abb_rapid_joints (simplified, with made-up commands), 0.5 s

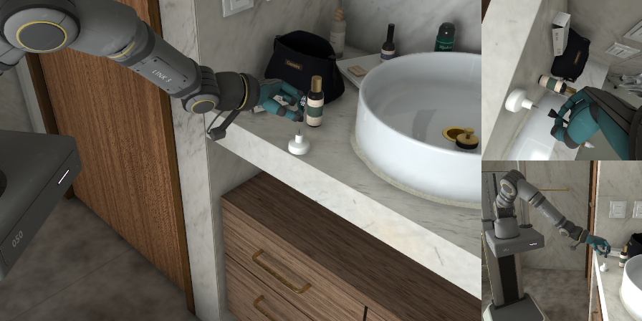R joints 5 50 42 105 -2 -34 -98, 574 305 882, 88 -2 -47, 7 99 10, 0, tips 15 31 90, 16 44 92, 6 37 55. Torso joints 508. Camera 645 -582 1411, -17 79 -58, 98 19 -3
MoveAbsJ [4.7,50.1,41.8,104.8,-2.2,-34.4,-98.5], v10, fine, tool0;
g_MoveTo 0.0;
Set_thumb [15.0,31.0,90.1];
Set_index [16.1,44.2,92.0];
Set_middle [5.5,36.8,54.9];
Set_torso [508.1];

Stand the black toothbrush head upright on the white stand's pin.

MoveAbsJ [4.6,53.6,40.6,105.4,-8.6,-40.4,-101.8], v30, fine, tool0;
g_MoveTo 0.5;
Set_thumb [15.5,35.0,88.1];
Set_index [16.7,40.6,90.1];
Set_middle [5.5,37.4,54.7];
